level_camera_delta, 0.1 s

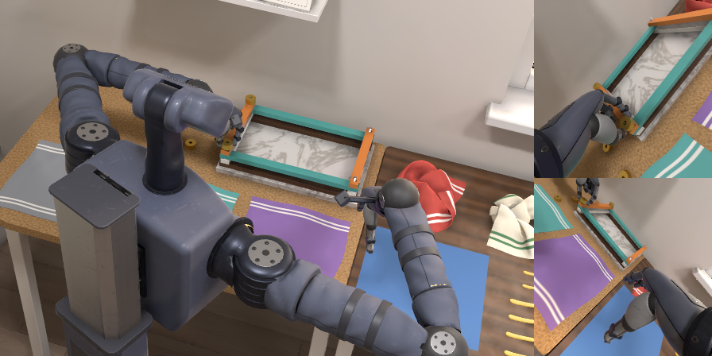R 310 1212 1144, 0 100 0, -4 0 100, 96, tips 15 -12 123, 21 106 124, 4 106 125, -13 107 122, -28 104 102. L 2 1274 1461, 0 100 0, -59 0 -81, 3, tips 3 -35 124, 28 -61 125, 6 -44 70, -10 -42 62, -22 -40 56. Base. Camera 2144, 5 69 72, 100 -8 0

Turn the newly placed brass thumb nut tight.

R500500500 L500500500500500500501t495502500i504499500m500500499r500500500l501500499 B500500500
